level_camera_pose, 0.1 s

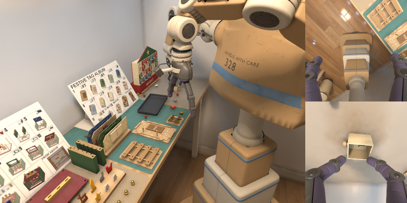R 143 626 1364, 15 92 37, -91 -1 41, 39, tips 0 -28 146, 0 28 147. L 77 343 591, 0 100 0, -40 0 92, 126, tips 0 75 146, 0 -74 147. Base. Camera 679, -2 49 87, 100 5 0
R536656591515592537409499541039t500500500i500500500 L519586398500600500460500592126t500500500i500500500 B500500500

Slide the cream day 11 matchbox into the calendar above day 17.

R538654589503591542401498511027t500504499i500495499 L519586397500600500460500592126
